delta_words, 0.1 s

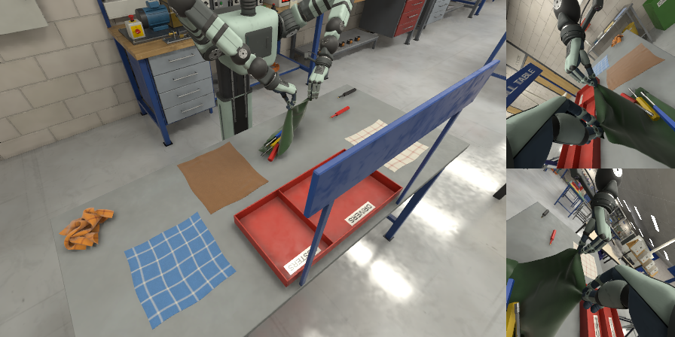R 131 548 873, 16 99 2, 98 -16 9, 0, tips 12 43 103, 15 51 106, 3 34 103, -11 38 102. L 231 553 949, -7 99 -15, 42 16 89, 0, tips 13 -36 105, 16 -46 106, 2 -38 106, -10 -39 103. Base. Camera 770, -1 72 69, 100 1 0

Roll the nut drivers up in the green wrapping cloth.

R right 10 down 9 near 7 tipaway 0t504525487i501480492m501496497r500500500 L right 9 down 10 near 5 tipaway 1 open 1t504472485i500518492m503508495
